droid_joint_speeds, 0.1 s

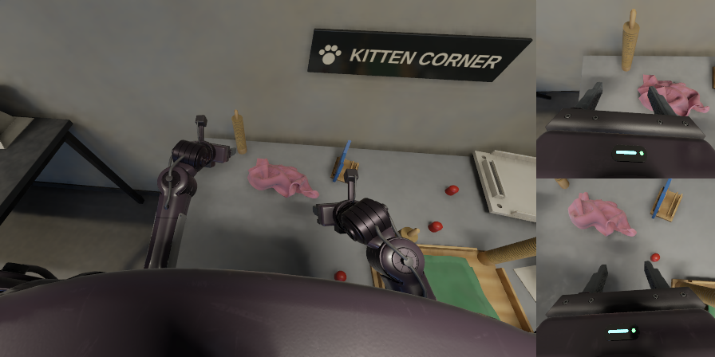R joints -24 20 -15 136 -15 -78 30, 383 -139 239, 49 8 -87, 17 -99 0, 66. L joints -3 1 2 108 -13 -60 7, 574 213 227, 70 -7 -71, -10 -100 0, 82. Torso joints 865. Base. Camera 121 7 801, 52 5 -85, 10 -100 0

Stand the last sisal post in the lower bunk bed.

[0.00, 0.00, 0.00, 0.00, 0.00, 0.00, 0.00, 0.40, 0.54, 0.05, -0.16, -0.59, 0.20, 0.05, -0.02, 0.25, 0.000, 0.000, 0.000, 0.00]
